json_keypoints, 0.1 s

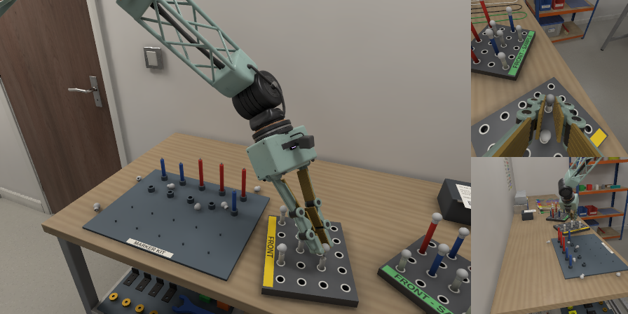R 963 -325 89, 19 -61 -77, -95 -30 0, 16. Base. Camera 639 -702 547, 30 82 -48, 94 -33 1
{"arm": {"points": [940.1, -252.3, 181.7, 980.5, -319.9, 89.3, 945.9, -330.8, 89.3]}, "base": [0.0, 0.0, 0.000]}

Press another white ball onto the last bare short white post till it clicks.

{"arm": {"points": [940.0, -252.5, 181.3, 972.5, -322.3, 88.7, 953.5, -328.3, 88.7]}, "base": [0.1, -0.1, 0.000]}
